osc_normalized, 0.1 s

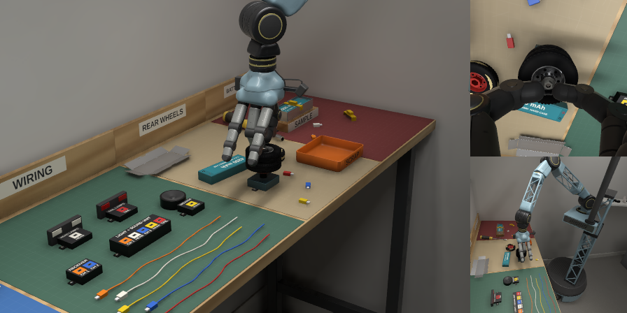R 287 652 103, 0 0 -100, -85 53 0, 8, tips 0 -17 158, 30 125 157, 0 15 160, -30 125 157. Base. Camera -1208 876 712, 92 -10 -39, -11 -99 -2

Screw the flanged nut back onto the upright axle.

[0.000, 0.000, 0.000, -0.002, -0.006, 0.274, 0.89, 0.000, 0.000, 0.000, 0.000, 0.000, 0.000, 0.000, 0.000, 0.000, 0.000, 0.000, 0.000, 0.000, 0.000, 0.000]
